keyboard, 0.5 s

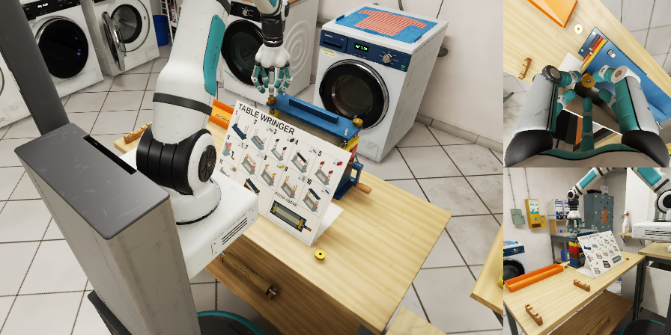R 61 586 1047, 0 100 0, 52 0 -85, 41, tips 0 -28 147, 27 -10 146, 17 23 146, -16 23 146, -28 -8 146. Base. Camera 879, 0 67 75, 100 1 0

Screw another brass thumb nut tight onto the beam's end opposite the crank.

> a23 r25 w49 q32 index 0 1 0 ring -1 0 1
